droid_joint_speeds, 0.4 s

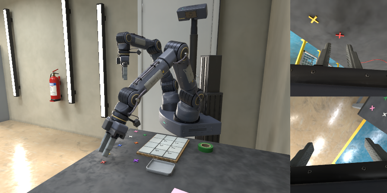R joints -48 42 -6 57 -11 95 44, 437 84 284, 0 0 -100, 0 100 0, 110. L joints 29 34 -8 80 -6 26 -13, 555 548 45, 46 18 -87, -37 93 0, 32. Torso joints 433. Camera 524 1231 373, -18 -97 -18, -98 18 0

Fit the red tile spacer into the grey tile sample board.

[0.00, 0.00, 0.00, 0.00, 0.00, 0.00, 0.00, 0.00, 0.06, 0.14, 0.04, -0.05, 0.02, -0.09, -0.04, 0.71, 0.000]
